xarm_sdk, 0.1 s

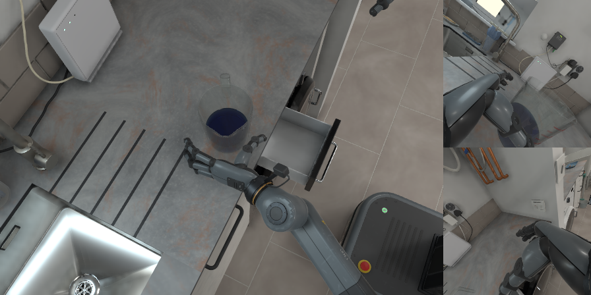R 501 -193 1163, 68 49 -54, 44 -87 -23, 96, tips 17 -13 122, 29 106 124, 6 107 125, -18 107 121. L 666 163 990, 50 -82 -26, -85 -52 -1, 96, tips 17 36 107, 32 -130 106, 6 -131 107, -20 -131 104. Camera 465 481 1799, 22 -33 -92, -89 -45 -5
right.set_servo_cartesian([501.3, -192.9, 1163.2, -156.7, -54.3, 7.8])
right.set_gripper_position(850)
right.move_thumb(16.8, -12.7, 121.9)
right.move_index(29.1, 105.9, 123.5)
right.move_middle(5.6, 107.0, 124.6)
right.move_ring(-18.0, 106.8, 121.1)
left.set_servo_cartesian([666.4, 162.7, 990.5, -178.3, -74.7, -60.3])
left.set_gripper_position(850)
left.move_thumb(17.4, 36.3, 107.1)
left.move_index(31.8, -129.7, 106.1)
left.move_middle(5.6, -130.7, 107.5)
left.move_ring(-20.5, -130.7, 104.0)

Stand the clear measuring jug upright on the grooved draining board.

right.set_servo_cartesian([501.5, -193.0, 1163.0, -156.7, -54.3, 7.8])
left.set_servo_cartesian([662.5, 158.9, 990.3, -176.7, -75.0, -52.9])
left.move_thumb(17.1, 37.6, 106.1)
left.move_index(31.8, -129.1, 106.6)
left.move_ring(-20.9, -130.7, 103.9)
